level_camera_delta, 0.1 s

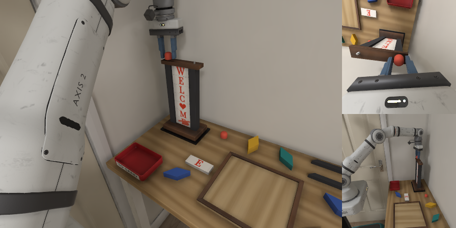R -27 198 716, 0 100 0, -91 0 42, 35. Base. Camera 526, -5 54 84, 100 8 0

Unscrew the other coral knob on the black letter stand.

R500500500500506500500 B500500500
